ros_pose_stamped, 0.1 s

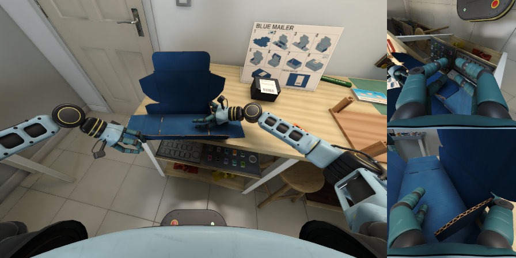R 538 -32 829, 30 89 -36, 95 -32 0, 95, tips 19 -56 131, 19 56 131, -19 56 131, -19 -56 131. L 375 211 827, 1 -64 -77, 0 77 -64, 12, tips 18 14 131, 19 -14 131, -19 -14 131, -19 14 131. Base. Head 0 53. Camera 125 0 1267, 60 0 -80, 0 -100 0
right_pose: {position: {x: 0.5383, y: -0.0322, z: 0.8292}, orientation: {x: -0.669, y: -0.480, z: -0.461, w: 0.331}}
right_gripper: {position: 0.0953}
right_thumb: {thumb_x: 0.0185, thumb_y: -0.0556, thumb_z: 0.1310}
right_index: {index_x: 0.0186, index_y: 0.0559, index_z: 0.1314}
right_middle: {middle_x: -0.0186, middle_y: 0.0564, middle_z: 0.1307}
right_ring: {ring_x: -0.0186, ring_y: -0.0564, ring_z: 0.1315}
left_pose: {position: {x: 0.3751, y: 0.2109, z: 0.8268}, orientation: {x: -0.003, y: 0.940, z: -0.342, w: 0.002}}
left_gripper: {position: 0.0117}
left_thumb: {thumb_x: 0.0184, thumb_y: 0.0141, thumb_z: 0.1313}
left_index: {index_x: 0.0186, index_y: -0.0138, index_z: 0.1309}
left_middle: {middle_x: -0.0186, middle_y: -0.0142, middle_z: 0.1314}
left_ring: {ring_x: -0.0186, ring_y: 0.0141, ring_z: 0.1309}
base: {forward: 0.0000, left: 0.0000, turn_left: 0.000}
head: {pan: 0.000, tilt: 0.923}

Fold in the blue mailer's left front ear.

right_pose: {position: {x: 0.5384, y: -0.0306, z: 0.8213}, orientation: {x: -0.666, y: -0.487, z: -0.467, w: 0.318}}
right_gripper: {position: 0.0940}
right_thumb: {thumb_x: 0.0185, thumb_y: -0.0562, thumb_z: 0.1308}
right_index: {index_x: 0.0186, index_y: 0.0549, index_z: 0.1310}
right_middle: {middle_x: -0.0186, middle_y: 0.0565, middle_z: 0.1306}
right_ring: {ring_x: -0.0186, ring_y: -0.0524, ring_z: 0.1315}
left_pose: {position: {x: 0.4071, y: 0.2161, z: 0.8363}, orientation: {x: -0.004, y: 0.940, z: -0.342, w: 0.002}}
left_gripper: {position: 0.0122}
left_thumb: {thumb_x: 0.0184, thumb_y: 0.0144, thumb_z: 0.1317}
left_index: {index_x: 0.0186, index_y: -0.0141, index_z: 0.1315}
left_middle: {middle_x: -0.0186, middle_y: -0.0141, middle_z: 0.1314}
left_ring: {ring_x: -0.0186, ring_y: 0.0141, ring_z: 0.1316}
base: {forward: 0.0001, left: 0.0001, turn_left: 0.000}
